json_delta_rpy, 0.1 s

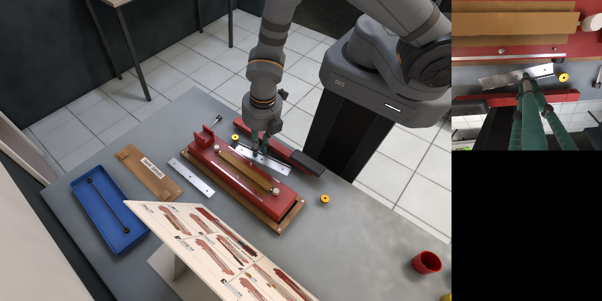R 316 -138 18, -1 1 -100, 66 -75 -2, 19. Base. Camera 724 129 665, -42 -42 -80, -68 74 -3

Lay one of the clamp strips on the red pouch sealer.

{"arm": {"rotation": {"roll": -0.1, "pitch": -0.2, "yaw": 0.0}}}
